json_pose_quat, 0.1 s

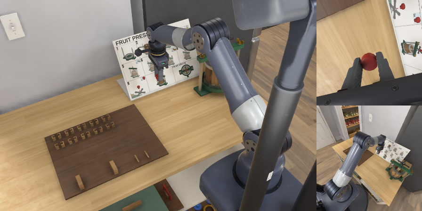R 661 54 174, 1 0 -100, 100 -8 1, 28. Base. Camera -341 561 1041, 65 -32 -68, -48 -88 -4
{"arm": {"position": [0.661, 0.054, 0.174], "rotation": [0.004, 0.734, 0.679, 0.006], "gripper": 0.028}, "base": [0.000, 0.000, 0.000]}

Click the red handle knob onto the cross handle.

{"arm": {"position": [0.654, -0.001, 0.205], "rotation": [0.004, 0.760, 0.649, 0.005], "gripper": 0.017}}
